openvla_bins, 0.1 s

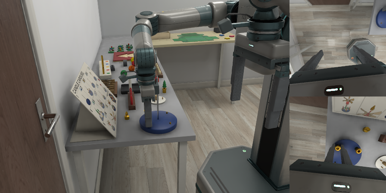R 15 99 968, 5 90 42, -8 -42 90, 23. L 254 27 583, 4 90 42, -22 -40 89, 128. Base. Camera 541, -4 -91 -42

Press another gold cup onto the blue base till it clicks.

128 128 128 128 128 128 0 128 128 128 128 128 128 255 128 128 128
